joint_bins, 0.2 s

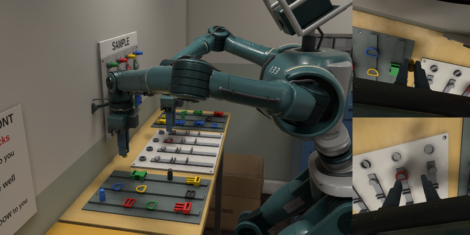R joints 109 21 -112 94 -73 74 -114, 463 -65 59, 0 0 -100, 1 -100 0, 42. L joints 109 33 -116 80 -71 78 -138, 541 202 71, 0 0 -100, 0 -100 0, 14. Torso joints 281. Base. Camera 170 1119 503, 21 -92 -32, -98 -22 -1

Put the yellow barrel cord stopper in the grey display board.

132 153 124 139 125 131 114 68 126 109 134 127 130 128 147 14 128 128 128 128
